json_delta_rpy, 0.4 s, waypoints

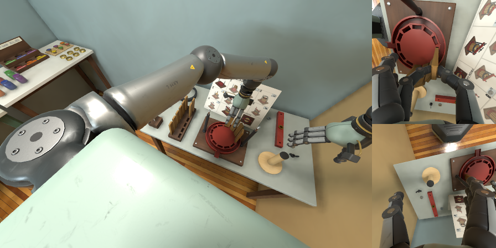R 497 -275 370, -1 0 -100, 0 100 0, 126, tips 0 -75 145, 23 74 147, 0 74 147, -23 74 147. L 638 27 206, -8 1 -100, 99 13 -8, 5, tips 0 13 144, 23 -78 145, 0 -9 146, -23 -86 142. Base. Camera 115 34 798, 45 28 -85, 52 -85 0

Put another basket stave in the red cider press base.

{"right": {"position": {"x": 0.0, "y": -0.1, "z": -0.1}, "rotation": {"roll": -0.1, "pitch": 0.0, "yaw": 0.0}, "index": {"index_x": 0.0, "index_y": -0.1, "index_z": 0.0}, "middle": {"middle_x": 0.0, "middle_y": -0.1, "middle_z": 0.0}, "ring": {"ring_x": 0.0, "ring_y": -0.1, "ring_z": 0.0}}, "left": {"position": {"x": 0.1, "y": 0.1, "z": -5.3}, "rotation": {"roll": -0.1, "pitch": 0.0, "yaw": -0.1}, "grip": 0.00, "thumb": {"thumb_x": 0.0, "thumb_y": -23.0, "thumb_z": -12.3}, "index": {"index_x": 0.0, "index_y": 0.3, "index_z": 0.1}, "middle": {"middle_x": 0.0, "middle_y": 34.8, "middle_z": -23.1}, "ring": {"ring_x": 0.0, "ring_y": -0.3, "ring_z": -0.1}}}
